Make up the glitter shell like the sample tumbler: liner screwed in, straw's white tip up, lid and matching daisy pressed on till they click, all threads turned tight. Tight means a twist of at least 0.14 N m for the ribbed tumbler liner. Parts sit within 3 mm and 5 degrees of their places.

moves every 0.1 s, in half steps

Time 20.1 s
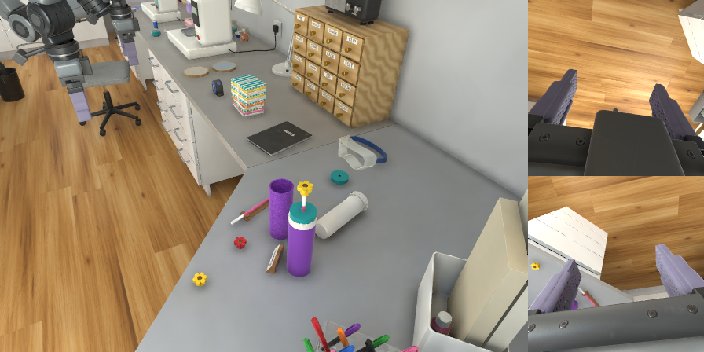C536 R390594451500600500454500589094e357495392 L389597547500600500546500411094e306571564

hold
B502501497
B507503491
B515507482
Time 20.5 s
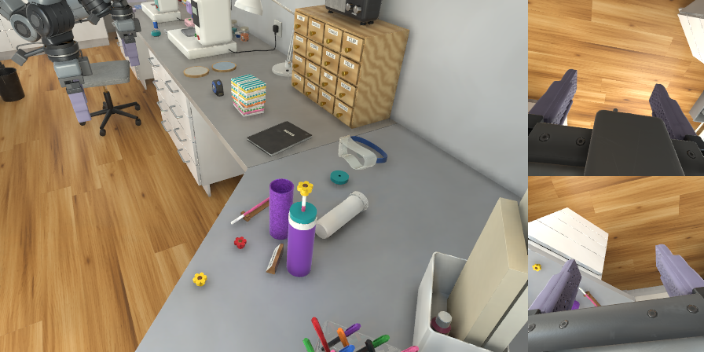C536 R390594450500600500455500589094e356495392 L390597547500600500545500411094e308571565

B522510472
B529513463
B536516454
B542518447
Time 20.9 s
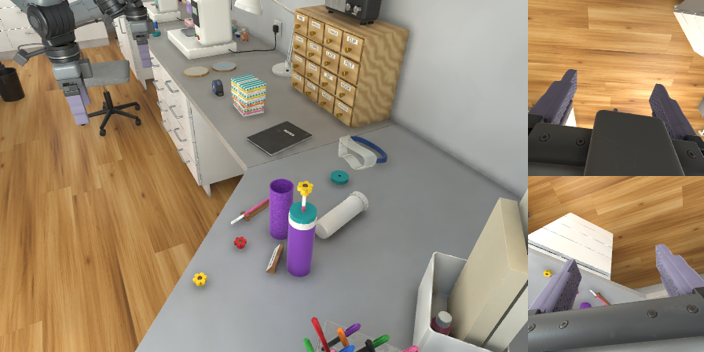C536 R391594447500600500467500595094e351496394 L405597543500600500533500406094e322571570

B548520440
B552522435
B556523430
B559523426
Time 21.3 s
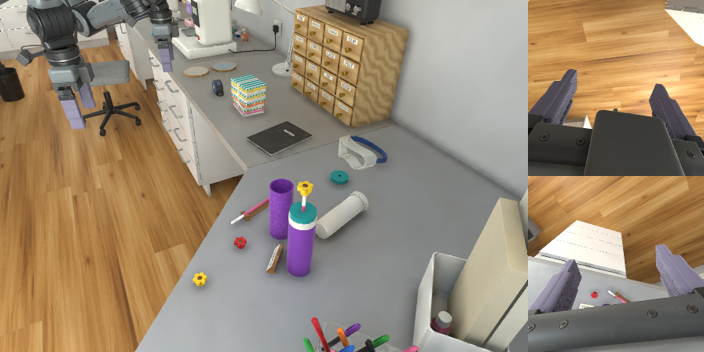C536 R394594442500600500487500599094e344496398 L426597533500600500513500401094e350571576

B562524423
B563525421
B564526420
B564525421
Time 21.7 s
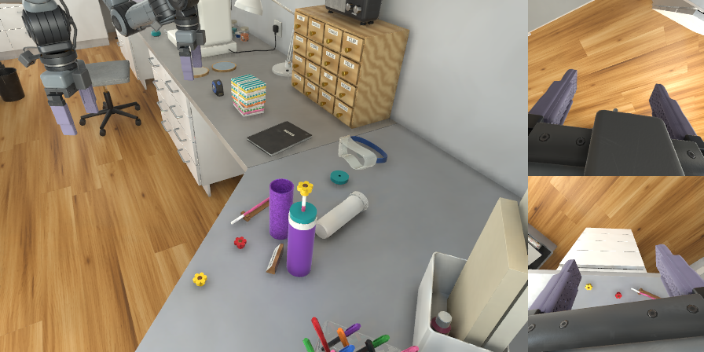C536 R395594435500600500512500599094e335496404 L449597516500600500488500401094e385571576

B562524422
B560524425
B557523428
B553522433
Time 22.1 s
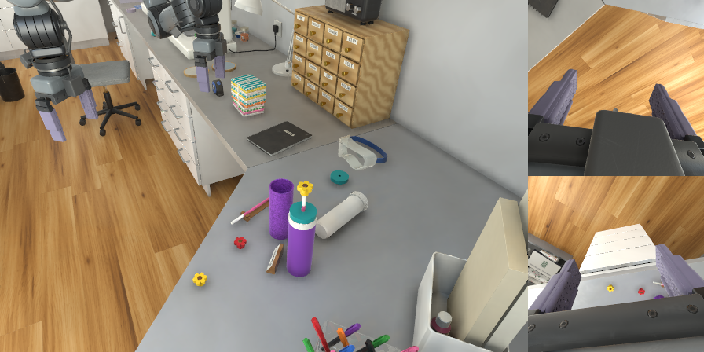C536 R394594429500600500532500595094e329496412 L463597497500600500468500405094e417571568

B548520439
B543518446
B537516453
B530513461
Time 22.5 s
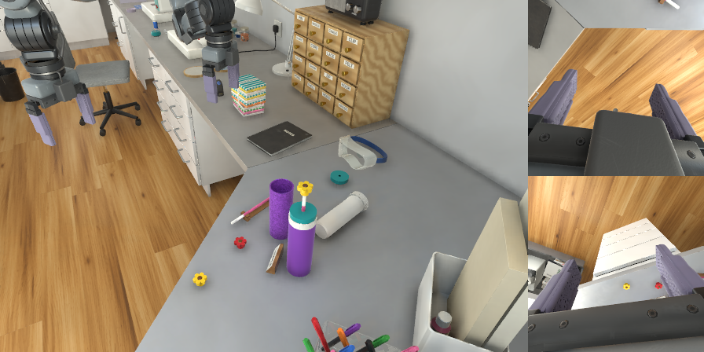C536 R393594424500600500549500587094e326496419 L473597478500600500451500413094e439571557

B524511470
B517508479
B509504488
hold
